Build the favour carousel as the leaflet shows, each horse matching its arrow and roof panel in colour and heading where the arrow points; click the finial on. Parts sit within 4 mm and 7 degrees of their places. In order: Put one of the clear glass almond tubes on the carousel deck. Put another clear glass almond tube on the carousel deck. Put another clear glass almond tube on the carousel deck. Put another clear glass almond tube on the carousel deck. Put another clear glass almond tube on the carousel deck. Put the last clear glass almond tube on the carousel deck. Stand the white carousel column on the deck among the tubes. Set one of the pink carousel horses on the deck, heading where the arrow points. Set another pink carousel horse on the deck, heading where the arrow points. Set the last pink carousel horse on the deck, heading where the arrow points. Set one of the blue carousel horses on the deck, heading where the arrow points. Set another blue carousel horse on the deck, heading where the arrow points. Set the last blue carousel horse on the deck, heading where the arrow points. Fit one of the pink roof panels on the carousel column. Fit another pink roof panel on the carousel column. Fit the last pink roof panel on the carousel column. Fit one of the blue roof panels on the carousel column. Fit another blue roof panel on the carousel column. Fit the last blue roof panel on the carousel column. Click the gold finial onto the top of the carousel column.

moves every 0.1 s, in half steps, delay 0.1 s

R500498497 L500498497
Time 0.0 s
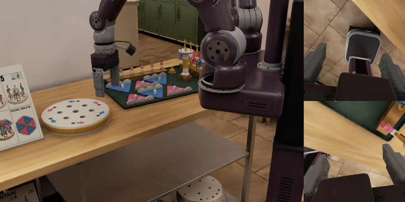C523 R571615659500600500538500593094e576501620 L460603523500600500537500593094e504496502

R501486499
R501470499
R501460496 L503500497
R501456496
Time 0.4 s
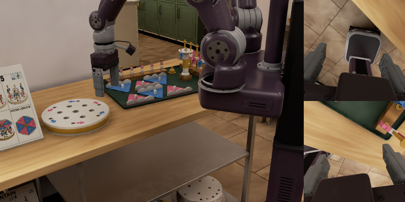C523 R571611659500600501538499593094e576499618 L460603523500600500537500593094e504496502

R503466497
R501486499
hold
hold
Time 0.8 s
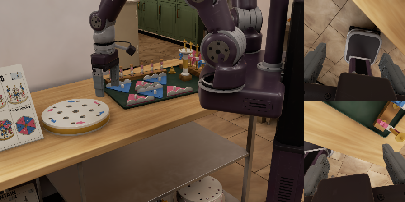C523 R571606659500600500538499593094e576496615 L460603523500600500537500593094e504496503

hold
hold
R501496496 L501498496
R503496494 L503496494
R503496494 L503496494
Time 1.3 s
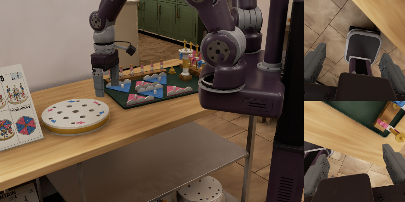C523 R571606659500600500538500593094e576496615 L460603523500600500537500593094e504496502

hold
hold
hold
B499499504
B497497515
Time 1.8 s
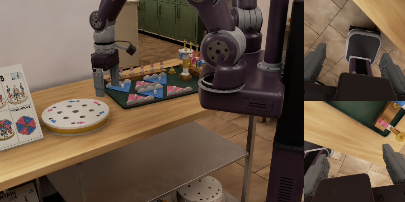C523 R571606659500600500538500593094e577495614 L461603522500600500537500593094e504495502

B495494531
B493491546
B491489558
B489487564
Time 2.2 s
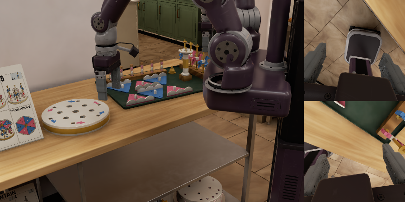C523 R562606659500600500530500596094e571495615 L464603514500600500529500596094e509495497

B489486566
B490487565
B491489559
B492490548
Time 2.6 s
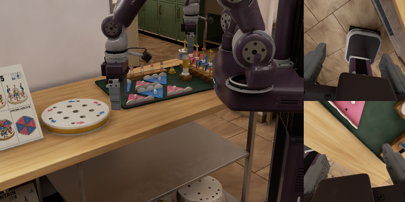C523 R541606657500600500510500599094e559495616 L474603495500600500510500600094e521495488

B494493534
B497497518
B499498509
B499497514
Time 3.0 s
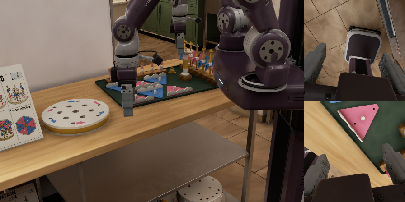C523 R530606654500600500499500600094e552495615 L481603486500600500499500600094e529495484

B497494526
B496491539
B495488551
B494486560
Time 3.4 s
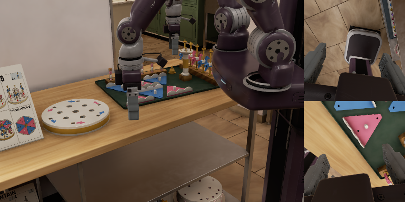C523 R521606651500600500491500600094e546495614 L485603479500600500491500600094e533495482

B493484567
B493483572
B493482574
B493483572
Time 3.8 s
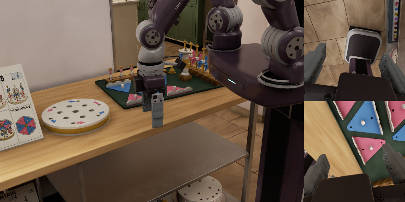C523 R501606642500600500472500596094e533495611 L500603466500600500471500596094e546495478

B493484568
B494485563
B495487554
B496490543
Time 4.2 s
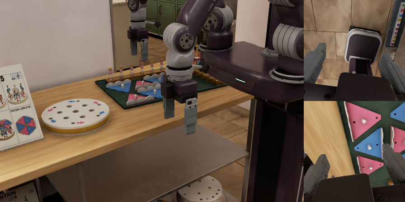C523 R484606630500600500454500589094e519495604 L515603457500600500454500589094e561495477

B497493531
B498496517
hold
hold
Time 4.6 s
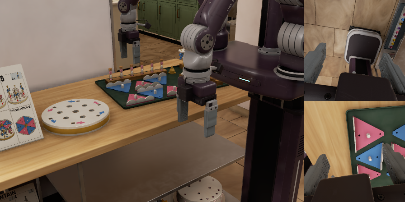C523 R474606620500600500444500583094e514495600 L526603453500600500443500582094e567495478

hold
hold
E493501
E471505
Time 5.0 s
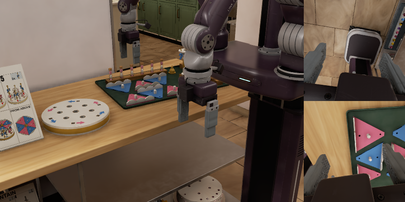C523 R474606620500600500444500583094e514495600 L526603453500600500443500582094e567495478

E439511
E407517
E385520
E379521
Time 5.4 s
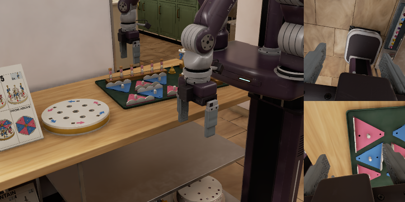C523 R474606620500600500444500583094e514495600 L526603453500600500443500582094e567495478

E391519
E419515
hold
hold
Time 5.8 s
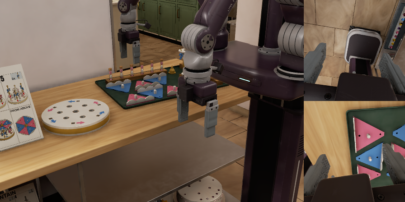C523 R474606620500600500444500583094e514495600 L526603453500600500443500582094e567495478

hold
hold
hold
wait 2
R499498510499506503500
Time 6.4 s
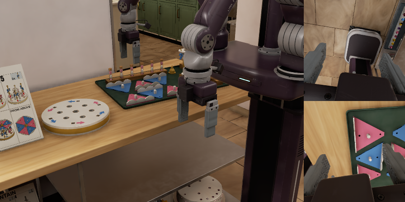C523 R474606620500600500444500583094e514495600 L526603453500600500443500582094e567495478

R493498526498514504481
R480498555495532508500
R465500588495552515473
R457508609496564519500
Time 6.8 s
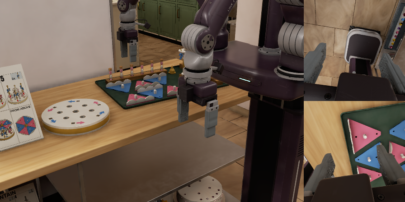C523 R471606627497600498455500589075e513497604 L526603453500600500443500582094e567495478

R455520620497570521494
R452538624499570522500
R452556627503570524500
R453568628508572524500
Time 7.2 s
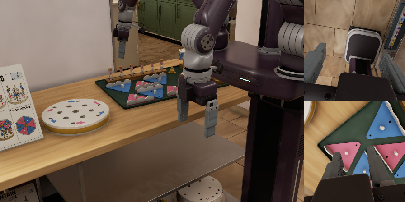C523 R460611652482598500504501600044e509507619 L526603453500600500443500582094e567495478

R455570627511572521500
R457562621513568520500
R463552608513560518500
R476534571510540513500
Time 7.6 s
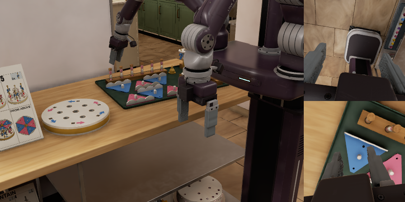C523 R450626680472594518554500584044e503527631 L526603453500600500443500582094e567495478

R487516536507522507500
R497502514505510504500
hold
hold
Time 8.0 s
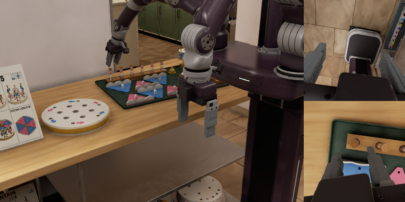C523 R446631691472592528571501571044e501537634 L526603453500600500443500582094e567495478

hold
R503500501
hold
R501504502
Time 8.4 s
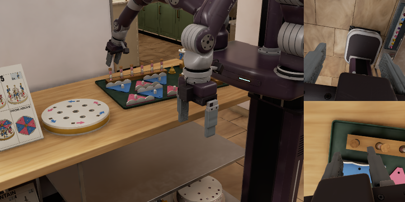C523 R446631691471591528571500571044e501537634 L526603453500600500443500582094e567495478

R496514505
R490528511503500501500
R487544517
R487548517501502502497
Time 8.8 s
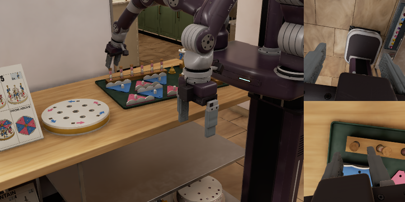C523 R445635692471591529571500571044e500541635 L526603453500600500443500582094e567495478

R491538513501502502500
R494526509501500502492
R496518505
R499510503
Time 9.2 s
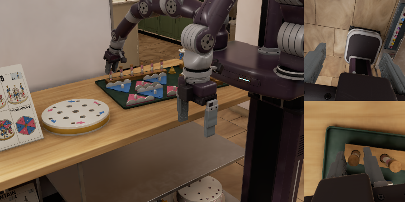C523 R442644695471591529571500570032e499553637 L526603453500600500443500582094e567495478

hold
hold
hold
R502498499500500500477
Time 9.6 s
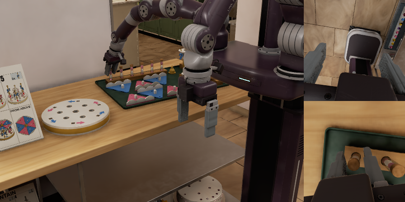C523 R441645696471591529571500570032e499555637 L526603453500600500443500582094e567495478

hold
hold
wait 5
R499498498
hold
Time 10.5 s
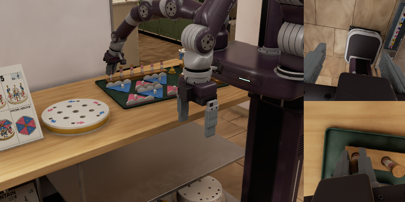C523 R441645696471591529571500570017e499556637 L526603453500600500443500582094e567495478

hold
hold
R502486499
R502468499
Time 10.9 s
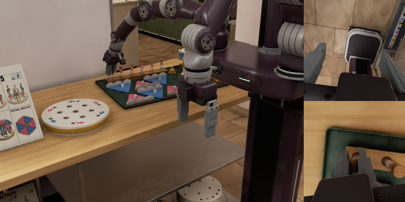C523 R441645696471591529571500570017e498556637 L526603453500600500443500582094e567495478

R502436499
R501412494
R496402479500496500500
R485410457500492500500
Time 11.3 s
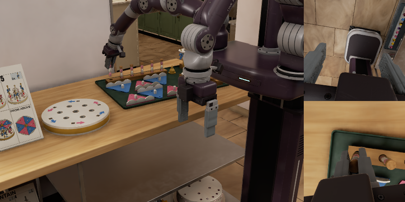C523 R441634695471591530571500570017e499545636 L526603453500600500443500582094e567495478

R472440425499486498500
R460470398499480498500
R454490385499476498500
R452496377497474499500
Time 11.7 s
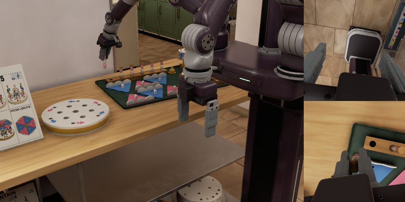C523 R435620680468591527564499577017e497530627 L526603453500600500443500582094e567495478

R453498376498474501500
R453500376500474500500
R453504376499476498500
R452508377497476499500
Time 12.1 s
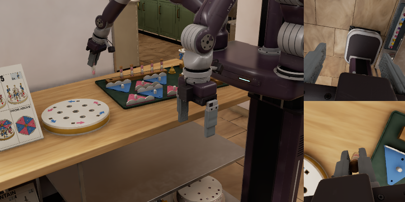C523 R424620653464591521548499588017e492525615 L526603453500600500443500582094e567495478

R452514377498474501500
R453518376498474501500
R453522376498474501500
R452522377500474500500
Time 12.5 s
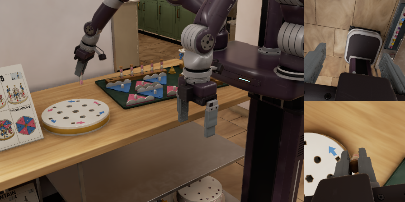C523 R413624626461591514531499595017e486527602 L526603453500600500443500582094e567495478

R452522374500474500500
R454518378498476501500
R460514391498478501500
R468510411498482501500
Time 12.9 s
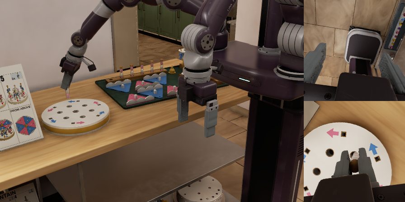C523 R402629600460591506513499599017e480534589 L526603453500600500443500582094e567495478

R479504444498488501500
R493500474
hold
hold
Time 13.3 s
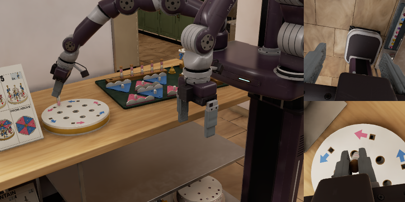C523 R397631587460592502504499600017e478539583 L526603453500600500443500582094e567495478

hold
hold
R502500499
R502504496
R502506496
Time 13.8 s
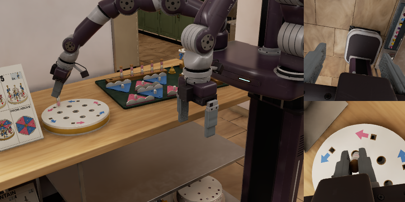C523 R397631586460591502504500600017e478539583 L526603453500600500443500582094e567495478

R503506498
R503506498
R505506497502500499500
R505508497
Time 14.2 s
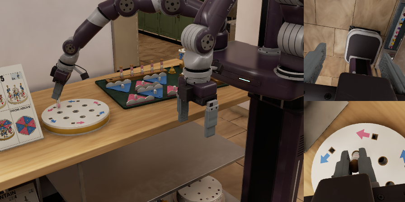C523 R397633586460591502504500600017e478541582 L526603453500600500443500582094e567495478

R503508498
R502506499
R503506501
R503506501
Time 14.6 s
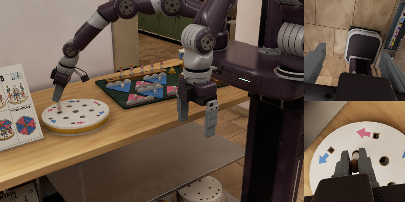C523 R397635585460592503504499600017e477542582 L526603453500600500443500582094e567495478

R503508501
R502508499
R502508499
R504506500
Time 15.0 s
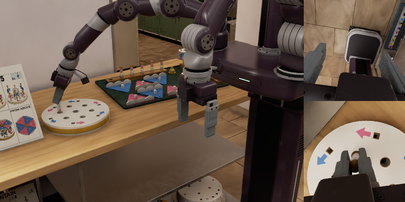C523 R397637586460592503504499600017e477545582 L526603453500600500443500582094e567495478

R504506500
R503508501
R503508501
R502506499
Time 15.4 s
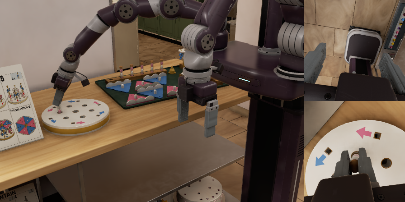C523 R397639585460592503504499600017e477546582 L526603453500600500443500582094e567495478

R502506499
R504506500
R504506500
R503504501
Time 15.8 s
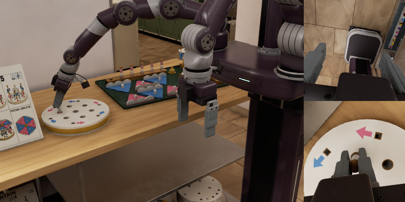C523 R397642585460592503504499600017e476548582 L526603453500600500443500582094e567495478

hold
hold
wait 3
R504496500
hold
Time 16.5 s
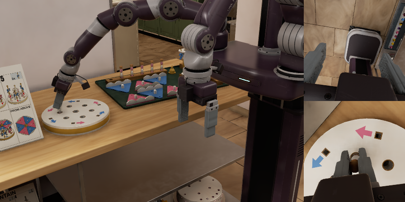C523 R397643586460592503504499600017e476549582 L526603453500600500443500582094e567495478

hold
hold
R502496499500500500527
hold
hold
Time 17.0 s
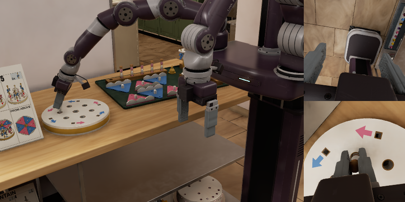C523 R397643586460592503504499600028e476549582 L526603453500600500443500582094e567495478

R504498500
hold
hold
hold
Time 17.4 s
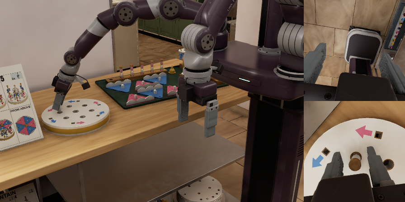C523 R397643586460592503504499600044e476549582 L526603453500600500443500582094e567495478

R502486499
R502470499
R503442501
R505418504
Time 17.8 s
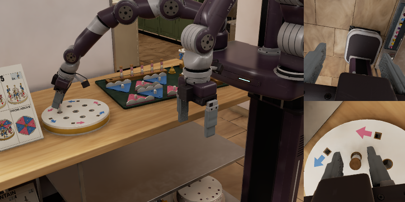C523 R397640585460592503504499600044e477546582 L526603453500600500443500582094e567495478

R512410516500502500500
R521418534500508500500
R537446564499514498500
R552472590500518496500
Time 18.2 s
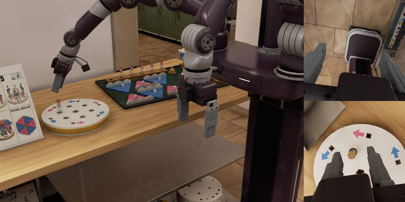C523 R399623589459591504506499600044e480531584 L526603453500600500443500582094e567495478

R558490605500522496500
R562496610501524497500
R564498613499524498500
R564498613499524498500
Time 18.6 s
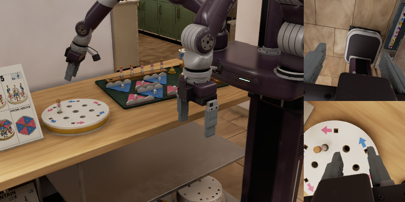C523 R411619611462592509522499598044e486523594 L526603453500600500443500582094e567495478

R565500612501526497500
R564498611501526497500
R563500612501524497500
R563500612501524497500
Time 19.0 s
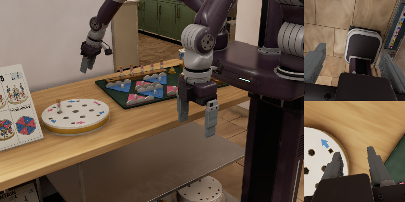C523 R424619636465593515539500592044e492520607 L526603453500600500443500582094e567495478

R564498613499524498500
R565498612499524498500
R565498612499526498500
R565500612501526497500
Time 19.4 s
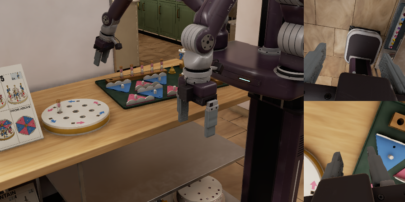C523 R437620661469593520555501584044e498521619 L526603453500600500443500582094e567495478

R563508612501524497500
R562522610499524498500
R558546601500522500500
R553566589502520499500
